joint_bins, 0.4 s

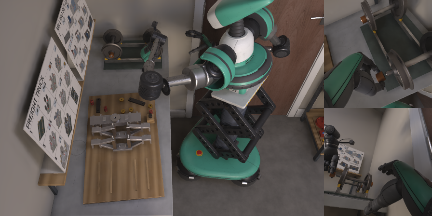R joints -31 32 -11 128 6 37 28, 363 -97 47, 70 69 -15, 29 -9 95, 96, tips 15 -12 123, 21 106 124, 4 106 125, -13 107 122, -28 104 102. L joints 126 66 -113 132 77 -72 114, 439 153 86, -7 -46 -88, -76 -55 35, 11, tips 15 -29 124, 15 -65 125, 7 -45 63, -10 -43 56, -22 -42 51. Torso joints 210. Base. Camera -365 1139 1299, 37 -48 -79, -80 -60 -1

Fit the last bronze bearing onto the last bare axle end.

128 128 128 128 128 128 128 255 128 128 128 128 128 128 128 128 128 128 128 128 128 128 128 127 121 130 122 132 128 123 0 128 128 128 128 128 128 128 128 128 128 128 128 128 128 128 128 128 128 128
